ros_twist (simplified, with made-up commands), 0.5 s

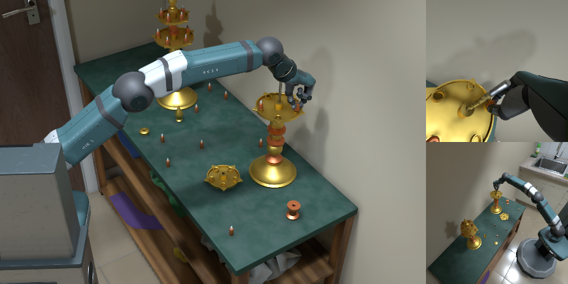R 311 -696 286, 0 0 -100, 32 -95 0, 1, tips 16 36 124, 16 58 125, 7 45 63. Base. Camera -988 -404 1253, 76 -3 -65, -4 -100 0

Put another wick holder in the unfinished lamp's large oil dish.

twist: {linear: {x: 0.000, y: 0.000, z: -0.010}, angular: {x: 0.00, y: 0.00, z: 0.00}}
gripper: {position: 0.000}
thumb: {thumb_x: 0.000, thumb_y: 0.000, thumb_z: 0.000}
index: {index_x: 0.000, index_y: 0.000, index_z: 0.000}
middle: {middle_x: 0.000, middle_y: 0.000, middle_z: 0.000}
cmd_vel: {linear: {x: 0.000, y: 0.000}, angular: {z: 0.000}}
